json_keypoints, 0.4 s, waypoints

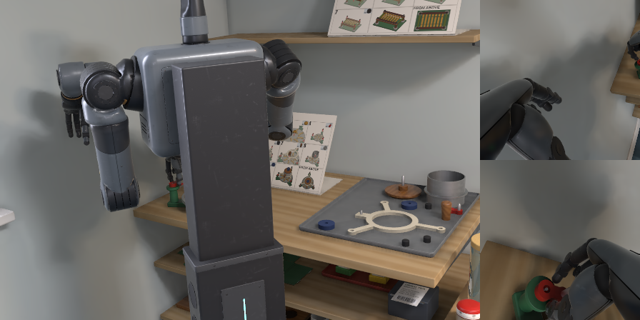R 649 -49 892, -1 1 -100, 98 18 0, 14, tips 16 25 123, 25 67 125, 6 44 67, -13 41 60. L 434 259 1147, 0 0 -100, -100 0 0, 96, tips 17 13 122, 29 -106 123, 6 -107 125, -18 -107 121. Base. Camera -1263 365 1530, 91 -31 -29, -35 -94 -7
{"right": {"points": [649.9, -50.5, 1011.5, 632.7, -52.1, 891.6, 665.8, -46.0, 891.5], "thumb": [16.3, 25.2, 123.4], "index": [25.3, 67.0, 125.0], "middle": [5.6, 43.7, 67.2], "ring": [-13.4, 41.4, 59.9]}, "left": {"points": [433.9, 259.0, 1267.5, 375.8, 259.0, 1147.5, 491.8, 258.9, 1147.4], "thumb": [16.9, 12.7, 122.0], "index": [29.1, -106.0, 123.5], "middle": [5.6, -106.9, 124.6], "ring": [-18.0, -107.0, 121.0]}, "base": [0.0, 0.0, 0.000]}

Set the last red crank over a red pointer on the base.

{"right": {"points": [649.2, -51.3, 1022.2, 631.4, -53.1, 902.2, 666.2, -46.2, 902.2], "thumb": [16.4, 24.4, 123.4], "index": [25.0, 68.0, 125.0], "middle": [5.6, 44.1, 74.2], "ring": [-13.2, 40.7, 66.1]}, "left": {"points": [434.0, 259.0, 1267.0, 375.9, 258.9, 1147.0, 491.9, 258.9, 1147.0]}, "base": [0.0, -0.2, 0.000]}
